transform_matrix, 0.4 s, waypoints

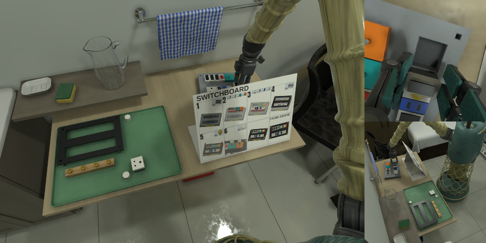R 525 -686 88, 0 1 -100, -60 80 1, 46. Base. Camera 367 64 800, 31 -47 -82, -83 -55 0
matrix: -0.802 -0.597 -0.003 0.525 -0.597 0.802 0.013 -0.686 -0.005 0.012 -1.000 0.088; gripper: 0.046
base: 0.000 0.000 0.000

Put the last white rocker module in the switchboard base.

matrix: -0.802 -0.598 -0.003 0.528 -0.598 0.802 0.013 -0.684 -0.005 0.012 -1.000 0.082; gripper: 0.034
